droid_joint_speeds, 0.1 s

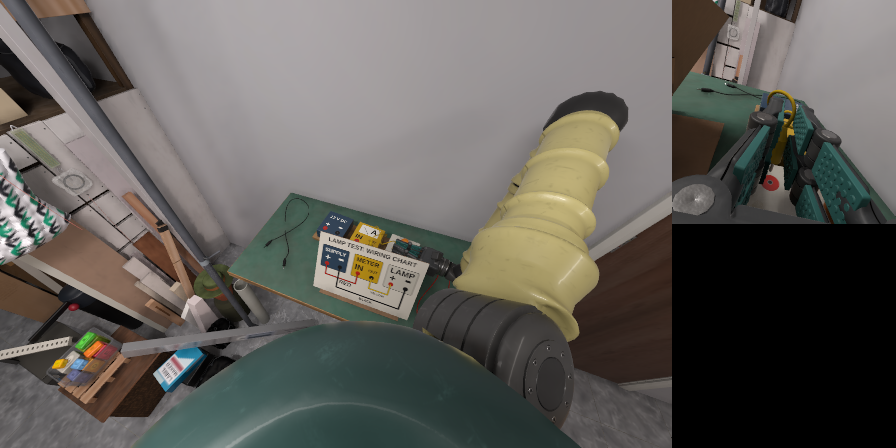R joints 131 68 -39 123 -97 87 160, 389 -504 134, 91 42 -2, 42 -91 2, 12. Torso joints 829. Base. Head -34 49. Camera 116 -48 815, 55 -36 -75, -55 -83 0

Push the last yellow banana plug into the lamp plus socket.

[-0.03, 0.07, 0.09, -0.10, -0.01, -0.06, 0.07, 1.00, 0.000, 0.000, 0.000, 0.00, 0.00, 0.00]
